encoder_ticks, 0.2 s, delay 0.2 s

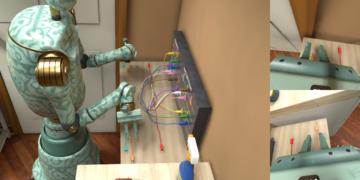R joints 8 -5 -16 118 11 -154 -35, 369 -287 80, 8 -69 -72, -100 -4 -7, 27. L joints 14 6 -13 112 17 -149 -45, 413 349 80, 11 72 -68, 99 -15 0, 27. Torso joints 328. Base. Camera 257 -1037 1026, 11 74 -66, 99 -12 4
2134,1997,1868,3386,2177,294,1645,27,2205,2119,1902,3318,2244,358,1539,27,328,0,0,2048

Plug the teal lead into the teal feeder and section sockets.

2138,2018,1855,3375,2280,199,1761,27,2197,2117,1910,3313,2242,361,1547,27,328,0,0,2048
